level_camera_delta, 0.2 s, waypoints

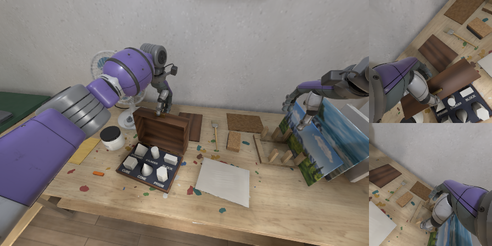R 321 262 309, -1 100 0, 14 0 99, 69, tips 15 5 125, 24 89 126, 7 89 126, -10 40 66. L -93 370 465, -19 85 -50, -30 -53 -79, 59, tips 15 -10 124, 21 -84 126, 4 -84 126, -12 -84 121. Base. Head 0 43. Camera 721, 0 68 73, 100 0 0

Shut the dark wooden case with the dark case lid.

R500500500500500500501t500500500i500500500m500500500r500500499 L499505498500500500499t500500500i500499500m500500500r500500500
